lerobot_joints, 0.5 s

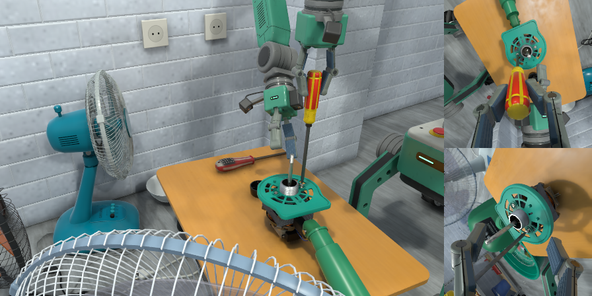R joints 76 38 55 95 45 5 148, 495 -142 410, 29 64 -71, -73 -33 -60, 80. L joints 107 -16 47 73 126 52 144, 482 -89 561, 1 -1 -100, 96 -27 1, 24. Torso joints 37. Base. Camera 936 429 788, -40 -79 -46, -89 46 0
{"right_j1.pos": 75.8, "right_j2.pos": 38.4, "right_j3.pos": 55.2, "right_j4.pos": 95.1, "right_j5.pos": 45.3, "right_j6.pos": 4.8, "right_j7.pos": 148.1, "right_grip.pos": 69, "left_j1.pos": 107.0, "left_j2.pos": -15.8, "left_j3.pos": 46.7, "left_j4.pos": 73.2, "left_j5.pos": 125.5, "left_j6.pos": 52.1, "left_j7.pos": 144.4, "left_grip.pos": 20, "t1.pos": 37.2, "forward.pos": 0.0, "left.pos": 0.0, "turn_left.pos": 0.0}

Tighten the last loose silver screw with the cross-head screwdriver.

{"right_j1.pos": 75.8, "right_j2.pos": 38.3, "right_j3.pos": 55.1, "right_j4.pos": 95.0, "right_j5.pos": 45.3, "right_j6.pos": 4.8, "right_j7.pos": 148.1, "right_grip.pos": 69, "left_j1.pos": 104.7, "left_j2.pos": -14.1, "left_j3.pos": 49.2, "left_j4.pos": 73.2, "left_j5.pos": 121.6, "left_j6.pos": 53.4, "left_j7.pos": 127.4, "left_grip.pos": 0, "t1.pos": 37.2, "forward.pos": 0.0, "left.pos": 0.1, "turn_left.pos": 0.0}
